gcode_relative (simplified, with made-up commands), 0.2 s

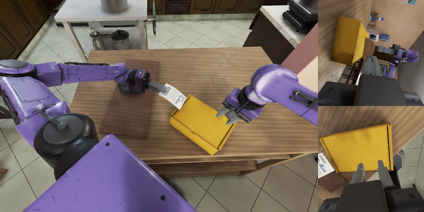R 456 27 992, 0 17 -99, -2 -98 -17, 32. L 431 296 965, 32 -94 -14, 5 -13 99, 0. Base. Head 40 56. Camera 104 45 1452, 43 36 -83, 64 -77 0

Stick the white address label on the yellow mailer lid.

T2 G91 G1 X7.8 Y-46.2 Z-0.3 A-0.1 B0.0 C-3.8 S0.0
